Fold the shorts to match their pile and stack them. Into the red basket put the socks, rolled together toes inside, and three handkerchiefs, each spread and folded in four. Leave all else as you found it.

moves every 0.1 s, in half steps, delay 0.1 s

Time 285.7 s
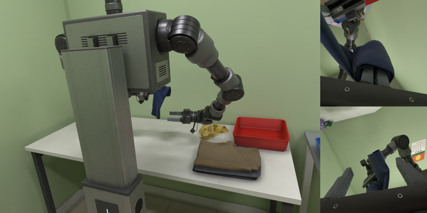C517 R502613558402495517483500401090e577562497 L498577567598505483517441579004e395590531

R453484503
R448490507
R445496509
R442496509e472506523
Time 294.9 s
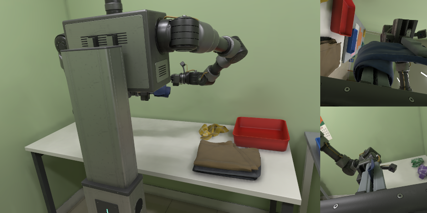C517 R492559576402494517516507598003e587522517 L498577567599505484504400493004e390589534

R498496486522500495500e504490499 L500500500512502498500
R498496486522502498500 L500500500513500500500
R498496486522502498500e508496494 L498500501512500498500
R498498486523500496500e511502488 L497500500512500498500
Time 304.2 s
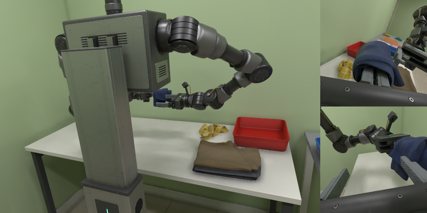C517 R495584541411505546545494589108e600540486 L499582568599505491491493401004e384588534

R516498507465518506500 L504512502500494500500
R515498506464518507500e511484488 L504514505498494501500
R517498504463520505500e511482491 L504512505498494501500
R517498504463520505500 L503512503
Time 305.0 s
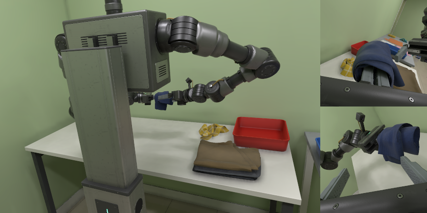C517 R502583543424526560565538566108e605535480 L501587569600506497498492400004e386589530

R514498501463518505500 L504512505
R515500503463518505500e507468512 L503512503500494500500
R515500503465520506500e506468516 L503512503500494500500
R512502511469524510500 L503512503
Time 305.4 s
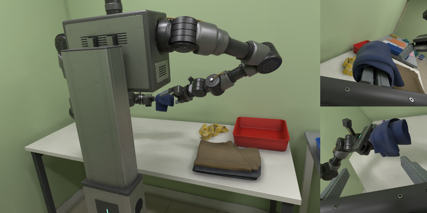C517 R506583543432540562571557542108e607528482 L502590570600506501501492400004e387590528

R507506518473528512500 L504514502498496501500
R505510525476532512500 L505514503498494501500
R505510525478532514500 L505514503497494500500
R506508523478532514500 L504514505499494498500
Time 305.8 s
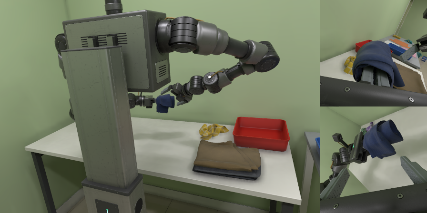C517 R507584547442546567572568516108e605529485 L503593571600507504505490401004e388591526

R506510523478534514500 L503514503499494498500
R506510523478534514500 L504512502498494501500
R506510523478532514500 L505512503498494501500
R506508523478532514500 L505514503498494501500
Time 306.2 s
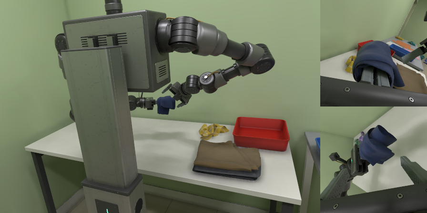C517 R508586552453552571565575489108e603531490 L504595571600507507508489401004e389592523

R506510523479532512500e482490541 L504516505
R505510522478532514500e482484544 L504514505500494500500
R505510522478534514500e480476551 L504512505499494498500
R505510522478534514500e478466558 L504514502497494500500
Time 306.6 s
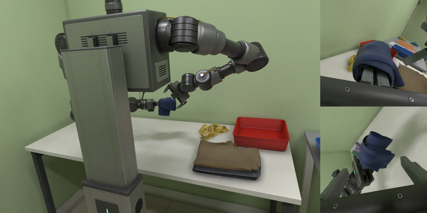C517 R509588556462558572554577467108e600529495 L504598572599507511511489401004e390592522

R504510520478532514500e473450567 L503512503497494500500
R505512522478532514500 L503514503498494501500
R505512519476532512500e464440569 L504514505498494501500
R505512519475534513500e459446566 L505514503498494501500
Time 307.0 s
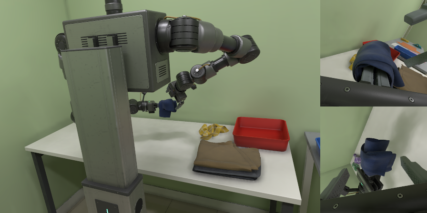C517 R510591560473566570535574443108e593519510 L505601573599507514515487402004e392593519

R505510519476534515500e454440567 L505514503
R505510519476534515500e446440566 L504514502499494498500
R506510516476530512500e445442559 L503512503
R505506512485522507500e461462541 L501508502498496501500
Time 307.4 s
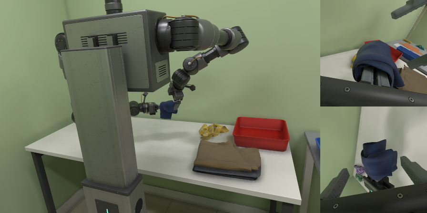C517 R511592564480574565516568428108e587511519 L506604573598507517518486403004e393593518

hold
R502502499
L502500499
hold
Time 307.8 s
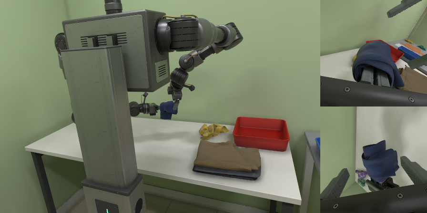C517 R512593565483576563510565424108e582506524 L506604574598508518519486403004e394593517

hold
hold
hold
hold
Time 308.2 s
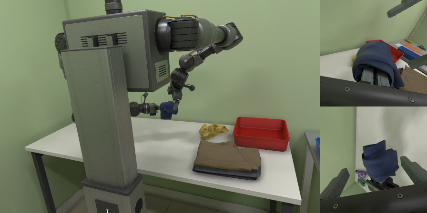C517 R512593565483576563510565424108e582506524 L506604574598508518519486403004e394593517

R500520506498500501500
R496540514
R494550524
R490546532
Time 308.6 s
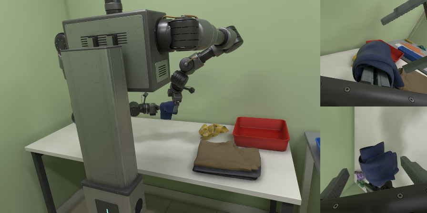C517 R511598567483577562509564424108e582510524 L506604574598508518519486403004e394593517

R488542536
R488544536
R490544537e478530511
R490540535e476526512
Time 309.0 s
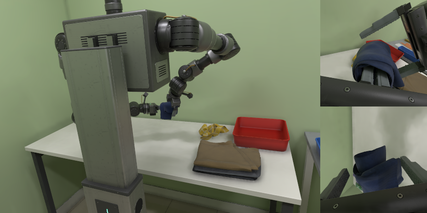C517 R509607574483577562509564424108e579518524 L506604574598508518519486403004e394593517

R494526524e484516509
hold
hold
hold
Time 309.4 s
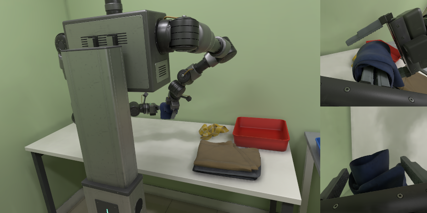C517 R508611578483577562509564424108e576522526 L506604574598508518519486403004e394594517

hold
hold
R500498503500500500497
R500496506500500500497
hold
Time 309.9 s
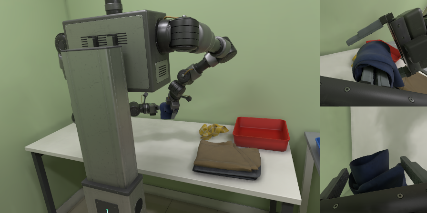C517 R508611578483576562509564424108e576522526 L506604574598508518519486403004e394594517

R500496503
R500498503500500500497
hold
R500500500500500500497
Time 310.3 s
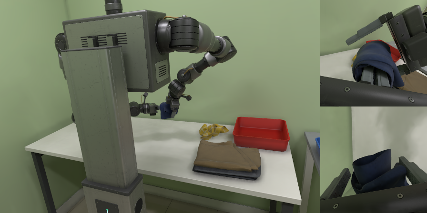C517 R508611578483576562509564424102e576521526 L506604574598508518519486403004e394594517

hold
R499498498500500500497
hold
R500500500500500500497
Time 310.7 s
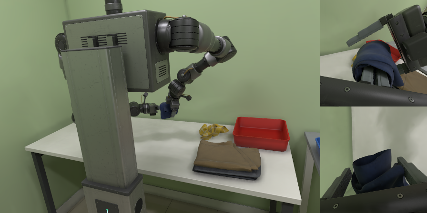C517 R508611578483577562509564424096e576521526 L506604574598508518519486403004e394594517

hold
R500500500500500500497
hold
R500498500500500500497
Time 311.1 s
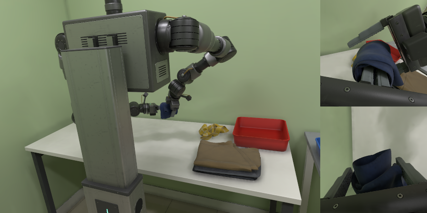C517 R508611578483577562509564424090e576521526 L506604574598508518519486403004e394594517

R500500500
R500500500500500500497
hold
R500500500500500500497
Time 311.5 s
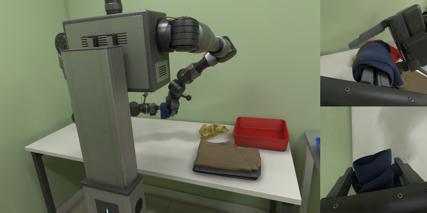C517 R508611578483577562509564424084e576521526 L506604574598508518519486403004e394594517

hold
R500500500500500500497
hold
R500500500500500500497
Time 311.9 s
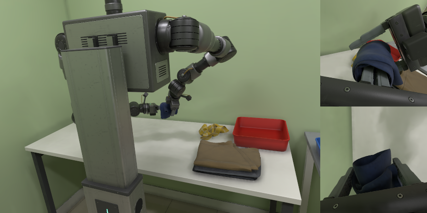C517 R508611578483577562509564424078e576521526 L506604574598508518519486403004e394594517

hold
R500500500500500500497
hold
R499498498500500500497
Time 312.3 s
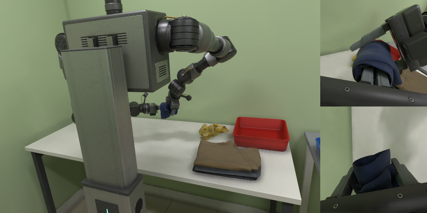C517 R508611579483577562509564424072e576521526 L506604574598508518519486403004e394594517

R499498498500500500490
R500498500500500500490
R500500500502500499490
R500500500502500499490
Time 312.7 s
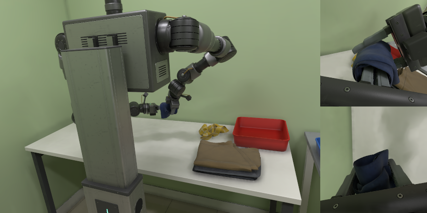C517 R508610578483577562509564424053e576521526 L506604574598508518519486403004e394594517

R499500498500500500490
R500500500500500500490
R500500500500500500490
R502502499500500500490
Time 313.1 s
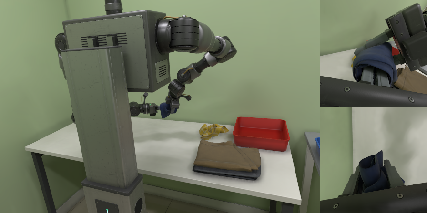C517 R508610579483576563510564424041e576521526 L506604574598508518519486403004e394594517

R500502497500500500490 L500498500502500499500
R500502497500500500490
R497500497498500501490
R496500498498498501490
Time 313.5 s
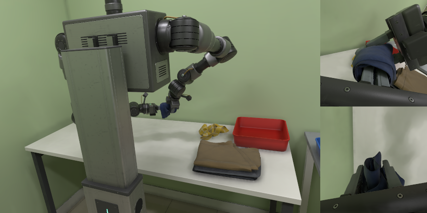C517 R509610579484576563509565424037e576522526 L506605574598507518519486403004e393594517

R496500498500498500490
hold
L506500500
hold
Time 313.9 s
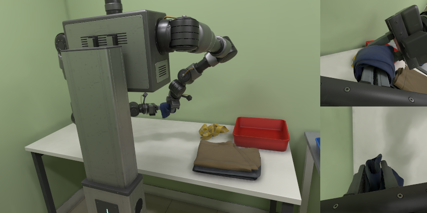C517 R509611579483576563509564424030e576521526 L506604574598507518519487403004e393594517

hold
R493500498500500500490
hold
R490498498500498500496
hold
